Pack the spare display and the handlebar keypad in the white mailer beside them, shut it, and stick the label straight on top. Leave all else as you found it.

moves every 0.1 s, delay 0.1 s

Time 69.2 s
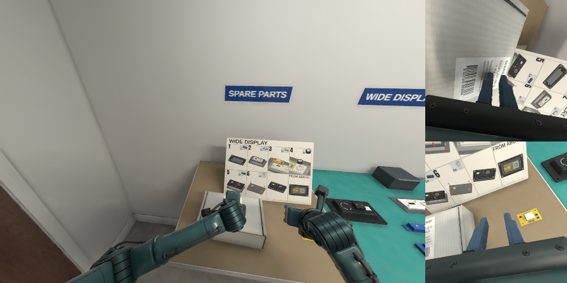C529 R572615334519569569596501473030e588615237 L521626354513568572511427567012e445607290

L499495498
L499489494e498497504
L497490483
L496499474
L496508479
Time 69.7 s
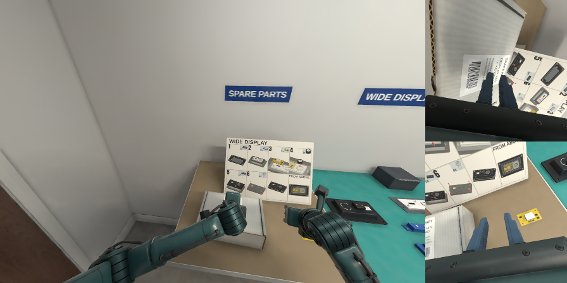C529 R572615334519569569596501473030e588615237 L520624347513568572512427567012e443608289

L498512490
L500510497
L500503500
L500490499
L500479499
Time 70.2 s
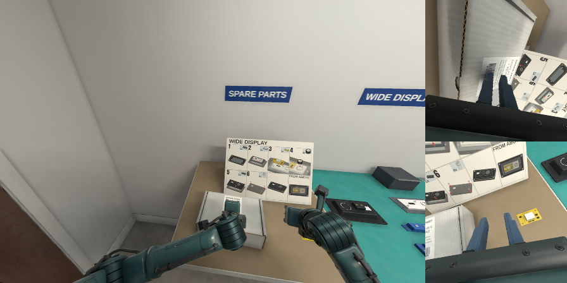C529 R572615334519569569596501473030e588615237 L519625344513568572512427567012e442609287

L500482499
L500493500
hold
hold
R500500500500500500540 L500487500500500500540
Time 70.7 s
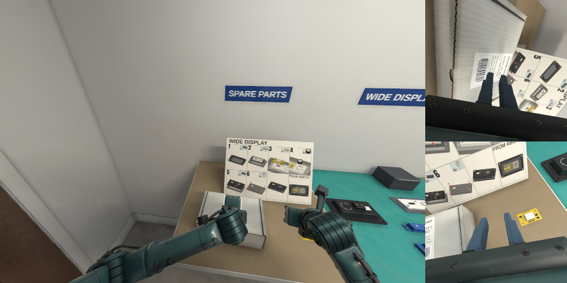C529 R572615334519569569596501473030e588615237 L519621344513568572512427567012e443608289

R500500500500500500540 L499473500500501500540
R500500500500500500540 L493463501500501500540
R500500500500500500540 L483462503499502500540
R500500500500500500540 L469470505499502501540
R500500500500500500540 L458481507499502501540
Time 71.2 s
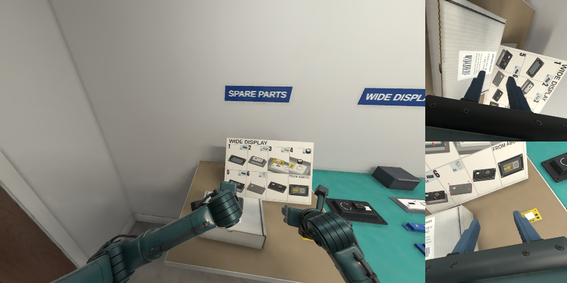C529 R572615334519569569596501473072e588615237 L511604345515569571514428568049e439604294

R500500500500500500539 L453490507499502500540
L452494507499502500540
L452495507499502500540
L452495507499502500534
L454495507500502501500
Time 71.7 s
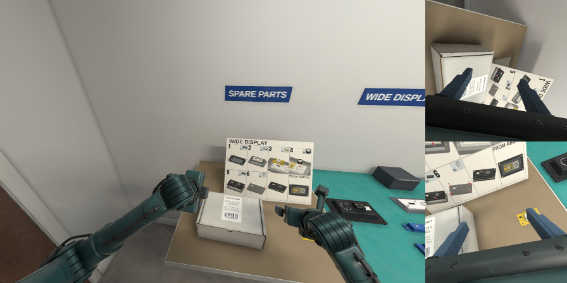C529 R572615334519569570596501473110e588615237 L486599348518570569516429568094e415600289

L457495506500502501500
L466496505
L475497504
R500500500 L487499502
hold
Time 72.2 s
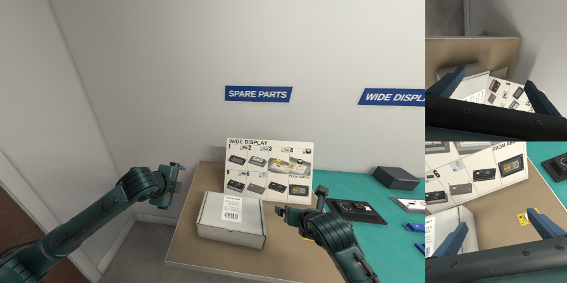C529 R572615334519569569596501473110e588615237 L469597351518570569518429568110e400594283

L500500500
hold
hold
hold
hold
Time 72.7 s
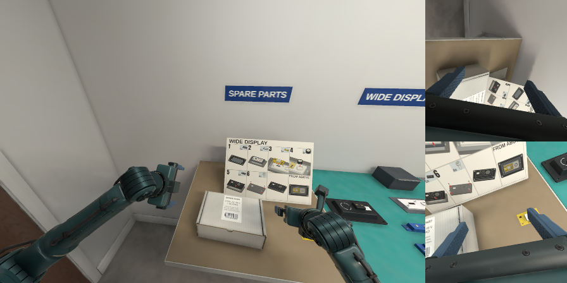C529 R572615334519569569596501473110e588615237 L469597351518570569518429568110e400594283

hold
hold
hold
hold
hold
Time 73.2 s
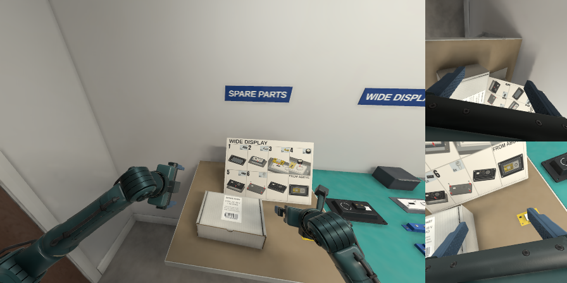C529 R572615334519569569596501473110e588615237 L469597351518570569518429568110e400594283

done
